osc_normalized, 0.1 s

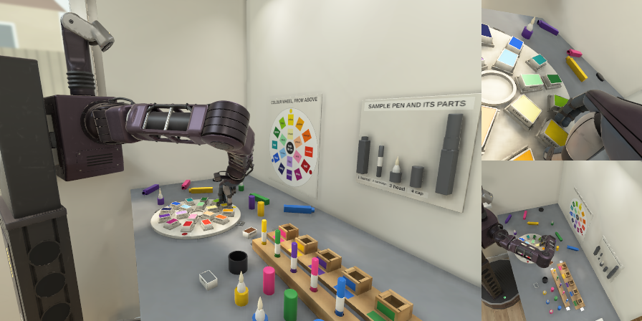R 388 -232 30, -1 1 -100, 40 92 0, 36, tips 12 14 104, 20 63 106, 5 64 105, -8 35 49, -18 34 45. Base. Camera -195 -814 349, 74 65 -19, 66 -75 -1

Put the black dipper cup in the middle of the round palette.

[0.000, 0.000, 0.000, 0.000, 0.000, 0.000, 0.09, 0.000, 0.000, 0.000, 0.000, 0.000, 0.000, 0.000, 0.000, 0.000, 0.000, -0.009, -0.003, -0.007, 0.009, -0.003, 0.000, 0.000, 0.000]
